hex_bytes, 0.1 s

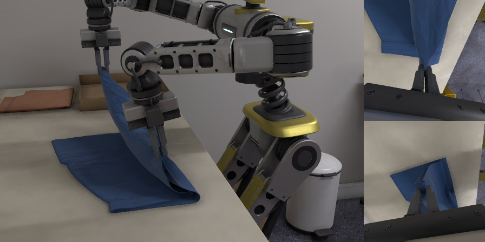R -233 291 1245, 2 100 0, 97 -2 26, 10. L -46 380 857, 19 98 5, 95 -19 23, 5. Base. Camera 1291, 0 34 94, 100 0 0

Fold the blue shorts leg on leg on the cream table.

80477C88F7F98017F6F057FC7A18397C07FE801F7F800800800
